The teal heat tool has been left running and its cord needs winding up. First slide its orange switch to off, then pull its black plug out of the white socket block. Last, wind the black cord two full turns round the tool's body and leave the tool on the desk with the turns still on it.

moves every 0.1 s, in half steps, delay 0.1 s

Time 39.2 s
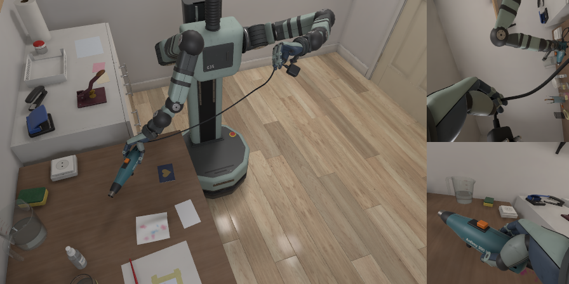C549 R422729431487581443403500522037t516513605i516566605m502561605r489560602e481640490 L555647465463536414583554487000t512454600i518462604m504469599r490462603e621656565

R497476502 L510492505
hold
hold
Rt504556464
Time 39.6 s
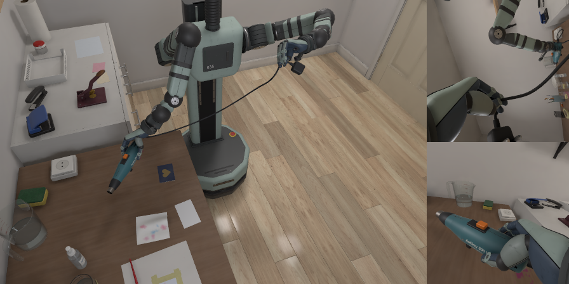C549 R422725431487581443403500522037t515513605i517566605m502561605r489560602e479635493 L557646466463536414583554487000t512454600i518462603m504469599r490462603e621657567

hold
hold
hold
hold
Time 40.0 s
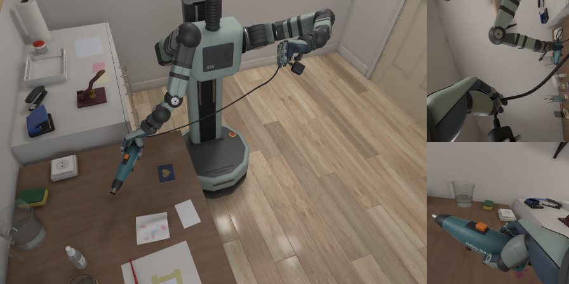C549 R422725431487581443403500522038t511513604i517565605m502561605r489562602e479635493 L557646466463536414583554487000t512454600i518462603m504469599r490462603e621657567

hold
hold
hold
E511496
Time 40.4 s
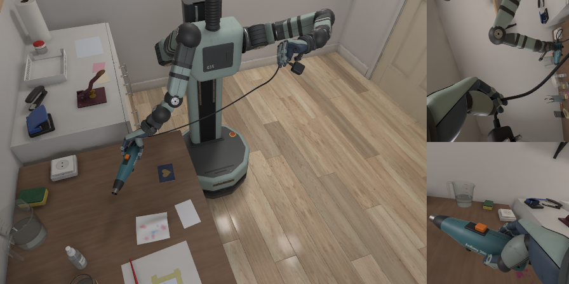C549 R422725431487581443403500522038t509513604i518565605m502561605r489562602e479635493 L557646466463536414583554487000t512454600i518462603m504469599r490462603e621657567

E535487
E568474
E602461
E628451
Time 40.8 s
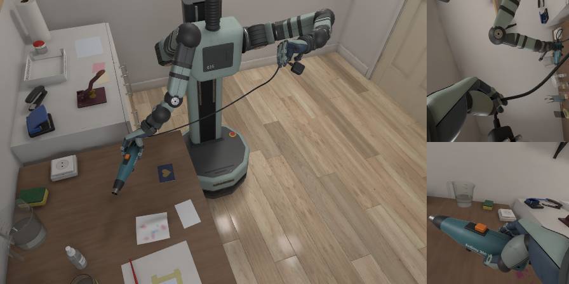C549 R422725431487581443403500522038t509513604i518565605m502561605r489562602e479635493 L557646466463536414583554487000t512454600i518462603m504469599r490462603e621657567

Rt511557464i499464485m503480491 E642446
E642446
E628452
E601462
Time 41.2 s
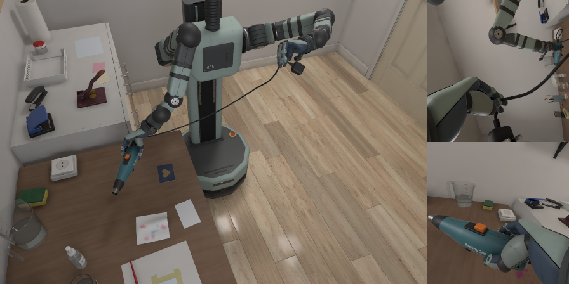C549 R422725431487581443403500522038t510512604i519565605m504561605r490562602e479635493 L557646466463536414583554487000t512454600i518462603m504469599r490462603e621657567

E564476
hold
hold
hold
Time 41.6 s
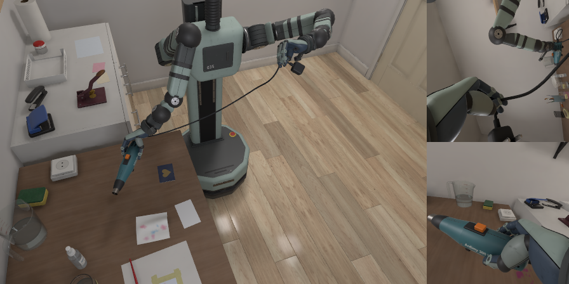C549 R422725431487581443403500522038t510512604i519565605m505561605r490562602e479635493 L557646466463536414583554487000t512454600i518462603m504469599r490462603e621657567

Rt511557463m500480492
hold
hold
hold
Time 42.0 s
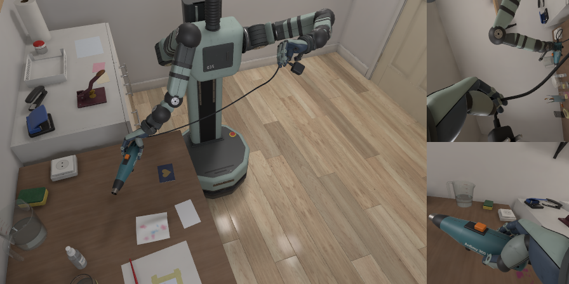C549 R422725431487581443403500522038t511512604i519565605m505561606r490562602e479635493 L557646466463536414583554487000t512454600i518462603m504469599r490462603e621657567

R504488500490500502500 L514504507501496503500
R510476498480498504500 L531508513503490508500
R519464498470498507500e512494512 L553514519505484513500
R524456496462500508500e503492508 L569518523506478519500
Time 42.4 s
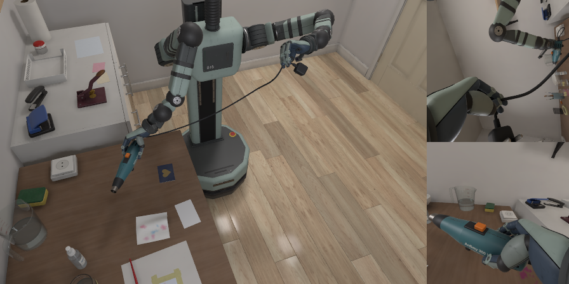C549 R424722430486575436402500521038t511512604i519565605m505561606r490562602e480635494 L561648467466536413581558492000t512454600i518462603m504469599r490462603e622659569

R526452493460500509500e500496504 L575520524508476520500
R522454491460498509500t511558463r500490497e500502500 L575520524506478519500
R521456493464498509500e501504498 L573520523507480517500
R521456493470498507500e502504496 L575520524507480517500
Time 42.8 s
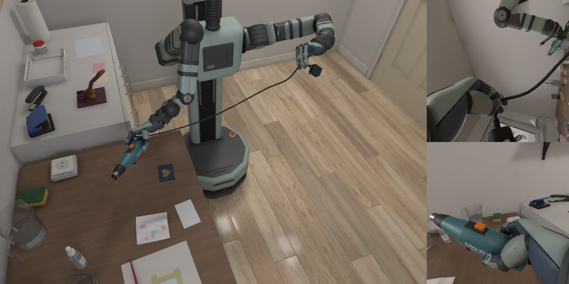C549 R429712428482553417402499521038t513512604i518565605m505561605r490561602e481634496 L578652471475536410572569508000t512454600i518462603m504469599r490462603e625668581

R521458493474498507500e501500498 L577520525505480516500
R521460493478496505500e496498498 L579520525505480516500
R521462493483496503500e488492501 L580520524506480514500
R520462492488496501500e484488505 L579520525505482512500
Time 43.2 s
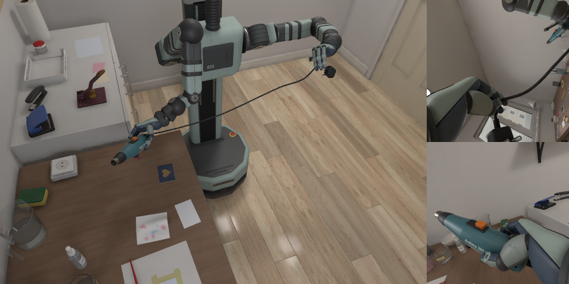C549 R435702425482536409402499519037t516512604i518565605m505560605r490560601e480632496 L598657476485538409560577522000t512454600i518463603m504469599r490462603e625679593

R519464494495494502500e488484512 L581520526505484512500
R520466496499494502500 L582518527505484513500
R520464496500494500500 L582518527505484513500
R521466495500494500500 L584520528505484512500
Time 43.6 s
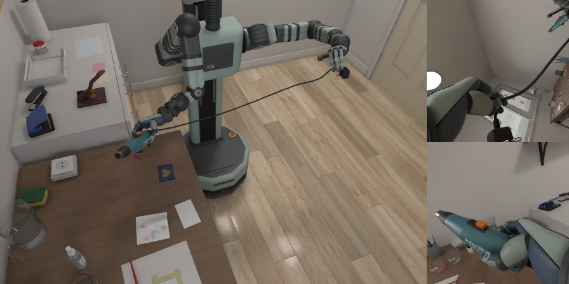C549 R439696424485535407401498516037t517512604i518565605m505560605r490559601e478629498 L614661481492539408550581530000t512454600i518462603m504469599r490462603e623684598

R521466495500494500500 L582518527504486511500
R521466495502494501500t504557463i499463485r500493499 L582518527504486511500
R519466494502494501500 L583520525505484512500
R518468495500494500500 L581518526505484512500
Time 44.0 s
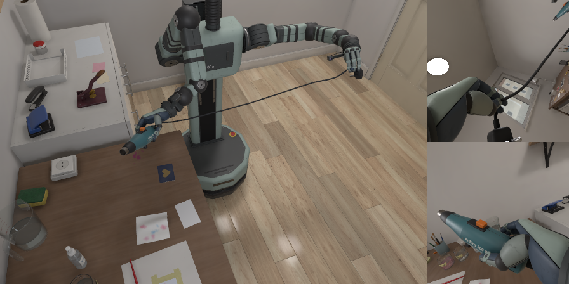C549 R445688422489536407401498511037t518512604i517565605m504560605r489558601e477624505 L634667487499542409538584539000t512454600i518462603m504469599r490462603e622689602

R513474495500494500500 L565514523505488509500
R508480497t502557463r500493499 L544508515502492505500
R503490499 L521502508
hold
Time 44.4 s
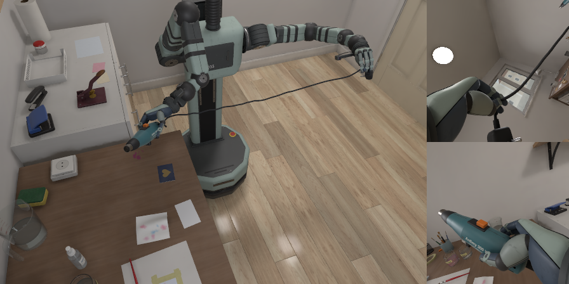C549 R447684421491536407400498509037t518513604i517565605m504560605r489558602e477623507 L645669490502544410531585543000t512454600i518463603m504469599r490462603e621690603

hold
Rr501491498
L498498504
R496496503500498500500
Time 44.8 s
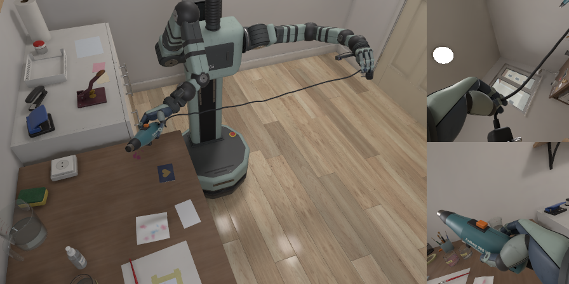C549 R448684421491536407400498509037t516512604i517565605m504560605r489559602e477623507 L645669490502544410531585543000t512454600i518463603m504469599r490462603e621690603

R500494504502496501500 L502498505500498500500
R501492507504492500500t502557464 L503496508499498502500
R502492505510482498500 L505496507501496503500
R503494499514472498500 L506498501503494504500
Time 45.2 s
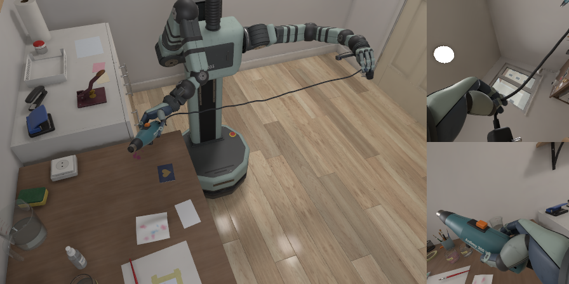C549 R449683422497541409400499503038t514512604i517565605m504560605r489559602e474620510 L646669491503544410529585543000t512454600i518463603m504469599r490462603e621691603

R510492498516462499500 L509498495503492504500
R521488499514454498500 L510500494503492504500
R533484501512448499500 L511498492503490504500
R543482503510448498500 L508498493502490505500
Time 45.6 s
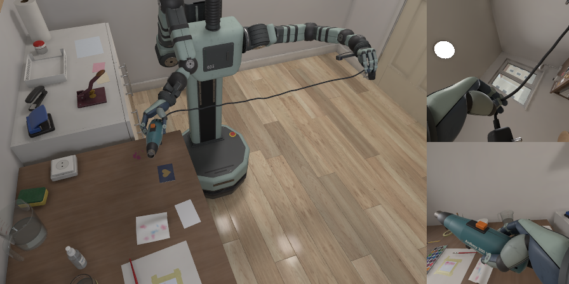C549 R454682421523550417404501474038t514512604i517565605m504560605r489559602e460614517 L649670489508546412523585546000t512454600i518463603m504469599r490462603e621690603

R538484503505458498500 L505498494503492504500i496529478
R531490504504468497500 L504498496501496503500
R527494504503474499500e451500505 L504498497501496503500
R527496504504476500500e402516481 L502498496501496503500i496530477
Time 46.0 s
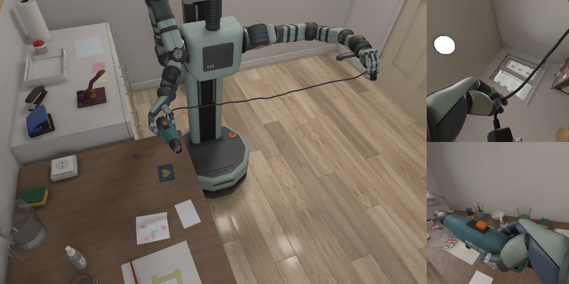C549 R462681422543553427413504452038t513512604i517565605m504561605r489560602e448612520 L650670487510547412519586548000t512454600i518462604m504469599r490462603e622689602

R527492504505474498500e358540463 L499496497502496501500
R534490503509464495500e355554464 L498496495501494503500
R541490502513454495500e384556477 L500496491503492504500
R546488502515448496500e403560479 L503498490502490505500
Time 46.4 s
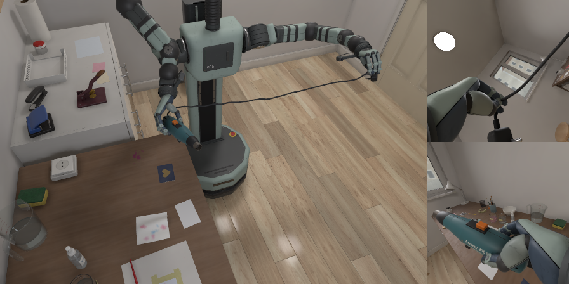C549 R469680423557556440424509436038t513512604i517565605m504561606r489560602e427618515 L651670486512548413516585549000t512454600i518462604m504469599r490462603e622689602

R539484502514446498500e416564476 L504500491502490505500
R528482498515448501500e432564471 L504502491502490505500
R520480496514448503500e453558468 L504502491502490505500
R520478496514448503500e474546467 L506504492499490506500
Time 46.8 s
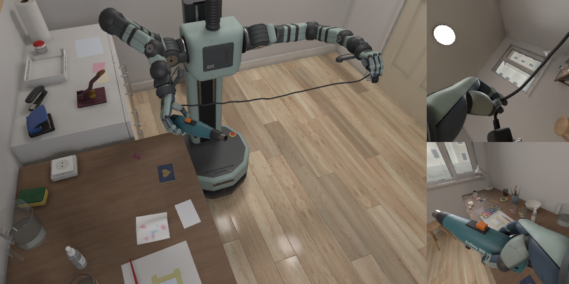C549 R478677423574562475455519413038t513512604i517565605m504561606r489560602e408633509 L652670483517550415507585552000t512454600i518462604m504469599r490462603e622687600

R522478500513446504500e497528470 L509504495499490506500
R531480504513446502500 L511504496500490504500
R541482511513446500500 L511502496502490505500
R548486515514448498500 L511500496502490505500
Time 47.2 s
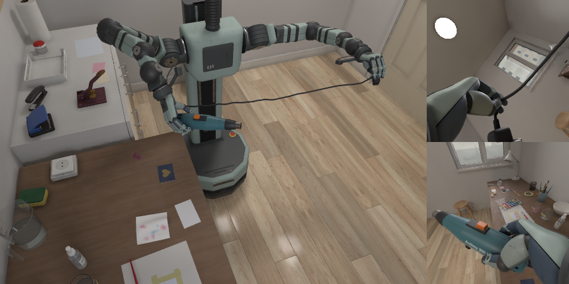C549 R484674425576564510489528405038t512512604i517565605m504561606r489560602e409636503 L655672482521551417500585552000t512454600i518462604m504469599r490462603e623687600

R554496522518450495500 L513498495499492506500
R560518532523454498500 L516488490499494506500
R554546544529464505500 L519474485502498505500
R532580558530486517500 L516452472503506504500
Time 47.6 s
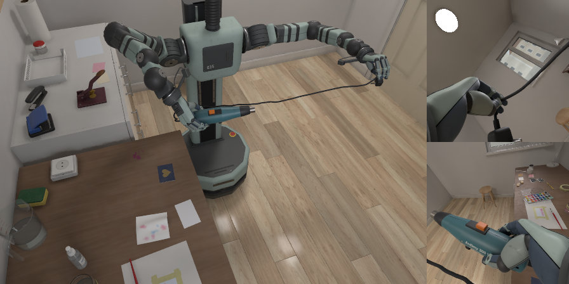C549 R494676431570560539516540410038t511513604i517565605m504561606r489561603e416636497 L658670480522552418494585552000t512454600i518462604m504469599r490462603e623686598

R509596573530502526500 L511444459504512504500
R503584597528496525500i499464485m500480491r501488496 L502448441504514504500
R509558618529484519500 L498464423506512505500
R512524629527476509500 L492490411506510505500
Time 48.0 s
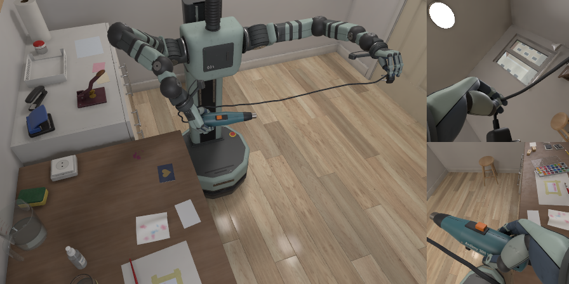C549 R498695452555560558512563423037t510513604i519565605m504561606r489562602e419636496 L660660467512556418495583556000t512454600i518462604m504469599r490462603e625671583

R513494627523474503500 L488508412507508504500
R511470608517476497500t512560460i498460482m501475490r501491498 L485526426506504501500
R509460587512480495500 L484530443504504500500
R504466555505488494500 L488526465502502501500
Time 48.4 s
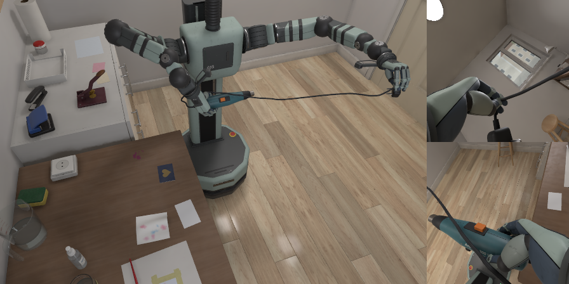C549 R500692473545552572522572434037t511513604i519565605m505561606r490562602e416635499 L657664451508560420496580560000t512454600i518462604m504469599r490462603e624666570

R502476532503494495500 L491516482502500501500
R500486513501496498500 L495506493
L496498500500500500500
R498498499501500498500
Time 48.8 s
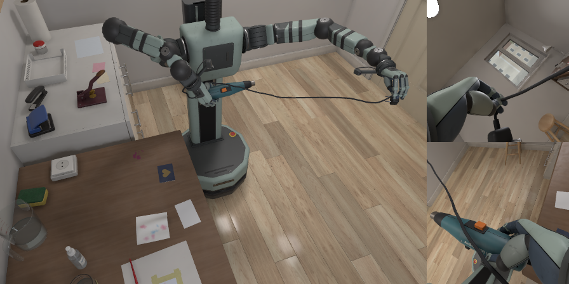C549 R501688479543550575527572436037t514512604i519565605m507561606r490561602e414634501 L656668447506561421496579561000t512454600i518462603m504469599r490462603e624666565

hold
hold
R496498503
hold
hold
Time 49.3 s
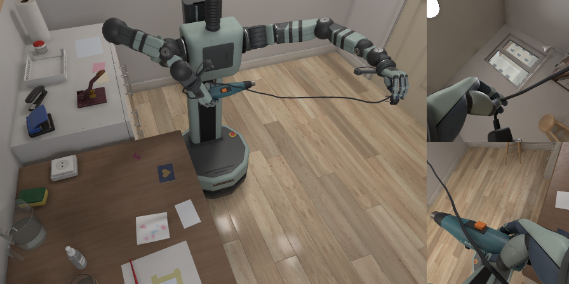C549 R501689479543550575527573437037t514512604i519565605m507561606r490561602e414634501 L656668447506561421496579561000t512454600i518462603m504469599r490462603e624666565

L498496504
hold
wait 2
R505490512504498497500 L500506504
R514480520505496494500 L503520508502502501500
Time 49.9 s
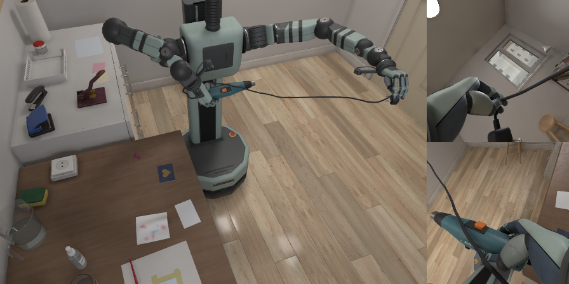C549 R501688479543550575527573437037t514512604i519565605m507561606r490561602e414635501 L656667448506561421496579561000t512454600i518462603m504469599r490462603e624666565

R519462525511498487500 L502550505506504505500
R518440522514500480500 L496574498508506506500
R518410513515504474500 L482596500511508505500
R521386502511508472500 L468608506511510505500e506536501
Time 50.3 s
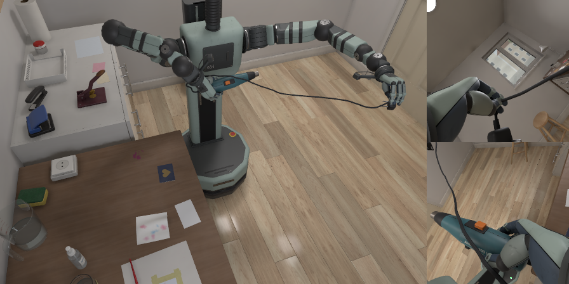C549 R505681483546541579533574442037t514512604i519565605m507561606r490561602e412636500 L657677448503564423496577564000t512454600i518462603m504469599r490462603e624669565

R531372491507512472500 L455608520511512505500e508538515
R544376479503514472500 L447600532508512506500e507532526
R556384463500518473500 L439590543508514506500e506526537
R562398446498524477500 L433582554508514506500e506526547
